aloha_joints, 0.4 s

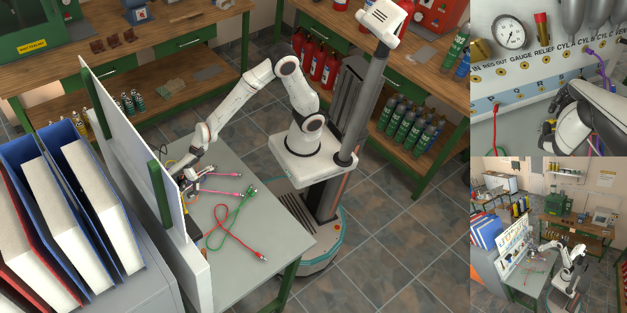R joints 6 20 120 83 25 -57, 666 86 100, 9 64 -76, 92 -34 -17, 11, tips 24 44 155, 25 91 157, 9 61 105, -14 57 94, -30 55 85. Torso joints 540. Base. Camera 831 952 1409, -26 -58 -77, -92 39 1
[0.106, 0.350, 2.090, 1.441, 0.439, -0.987, 0.08, 0.024, 0.044, 0.155, 0.025, 0.091, 0.157, 0.009, 0.061, 0.105, -0.014, 0.057, 0.094, -0.030, 0.055, 0.085, 0.540, 0.000, 0.000, 0.000]

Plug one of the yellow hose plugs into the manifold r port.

[0.199, 0.425, 2.000, 1.330, 0.634, -1.300, 0.08, 0.024, 0.043, 0.155, 0.024, 0.090, 0.156, 0.009, 0.062, 0.105, -0.014, 0.057, 0.093, -0.030, 0.055, 0.085, 0.540, 0.000, 0.000, 0.000]
